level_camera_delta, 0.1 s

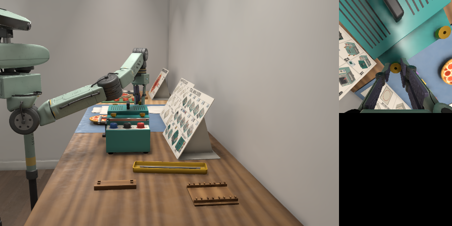R -151 288 1728, 0 100 0, -87 0 49, 24. Base. Camera 473, 0 20 98, 100 -2 0

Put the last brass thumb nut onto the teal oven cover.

R501502500500500500496 B500500500
